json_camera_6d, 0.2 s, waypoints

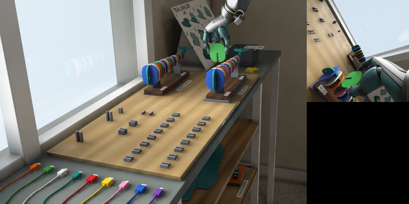R 201 -168 1251, 19 82 54, -90 -8 44, 30, tips 13 10 105, 13 67 105, 5 38 52. Base. Camera 457, -6 -94 -34
{"arm": {"position": [0.201, -0.168, 1.251], "rotation": [-0.401, 0.569, -0.718, -0.896, -0.078, 0.438], "gripper": 0.030, "thumb": [0.013, 0.010, 0.105], "index": [0.013, 0.067, 0.105], "middle": [0.005, 0.038, 0.052]}, "base": [0.000, 0.000, 0.000]}

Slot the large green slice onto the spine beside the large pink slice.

{"arm": {"position": [0.211, -0.164, 1.276], "rotation": [-0.400, 0.573, -0.716, -0.896, -0.081, 0.436], "gripper": 0.016, "thumb": [0.014, 0.029, 0.102], "index": [0.014, 0.048, 0.102], "middle": [0.005, 0.038, 0.052]}, "base": [-0.001, -0.001, 0.000]}
